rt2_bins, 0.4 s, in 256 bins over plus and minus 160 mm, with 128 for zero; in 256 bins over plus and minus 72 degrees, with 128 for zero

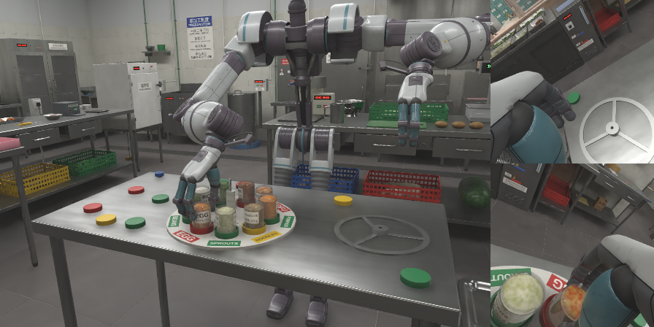R 828 -62 68, 1 0 -100, 93 -38 1, 49, tips 21 24 153, 30 94 155, 6 92 154. L 578 440 247, 1 0 -100, -100 -1 -1, 75, tips 21 -10 153, 30 -106 155, 6 -106 155. Base. Camera 1666 423 445, -89 -37 -25, -38 92 -3

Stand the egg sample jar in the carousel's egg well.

0 128 128 135 128 128 128 110 128 119 128 127 138 128 128 138 128 128 128 128 128 128 128 93 128 128 128 128 128 128 128 128 128 128 128 128
